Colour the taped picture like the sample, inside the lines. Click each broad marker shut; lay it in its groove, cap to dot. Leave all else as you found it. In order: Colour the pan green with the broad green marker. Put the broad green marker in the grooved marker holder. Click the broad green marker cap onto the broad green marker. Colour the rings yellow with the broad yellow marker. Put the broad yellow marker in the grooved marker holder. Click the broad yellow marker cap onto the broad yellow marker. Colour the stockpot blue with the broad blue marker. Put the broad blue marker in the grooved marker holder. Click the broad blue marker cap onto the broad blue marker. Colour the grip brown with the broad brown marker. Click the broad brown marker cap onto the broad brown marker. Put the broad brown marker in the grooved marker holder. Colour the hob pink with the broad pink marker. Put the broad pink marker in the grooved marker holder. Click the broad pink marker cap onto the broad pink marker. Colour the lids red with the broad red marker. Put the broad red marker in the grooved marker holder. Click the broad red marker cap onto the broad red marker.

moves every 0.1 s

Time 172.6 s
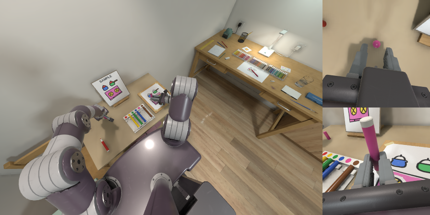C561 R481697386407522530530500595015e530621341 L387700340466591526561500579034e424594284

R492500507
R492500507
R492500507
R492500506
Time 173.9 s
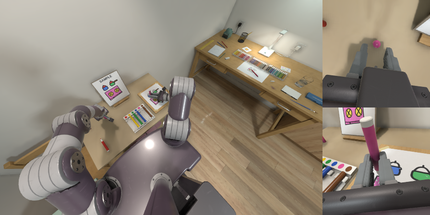C561 R479697392407521530530500595015e528623343 L387700340466591526561500579034e424594284

R506500504
R507500505
R507500505
R508500506
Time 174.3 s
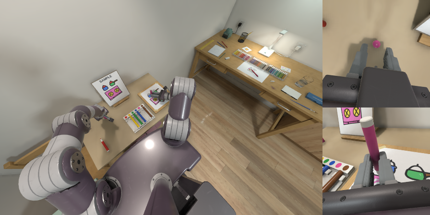C561 R481697394407521530530500595015e529624344 L387700340466591526561500579034e424594284

R508500506
R508500506
R508500506
R508500506
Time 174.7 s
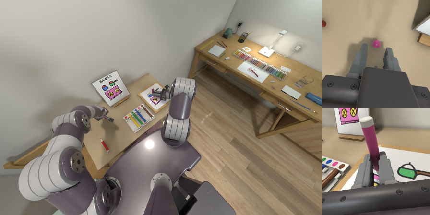C561 R485697397407522530530500595015e531625345 L387700340466591526561500579034e424594284

R508500506
R508500506
R508500506
R508500506
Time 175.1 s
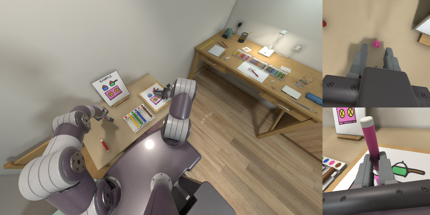C561 R488697400407521530530500595015e533627346 L387700340466591526561500579034e424594284

R508500506
R507500506
R507500507
R508500507
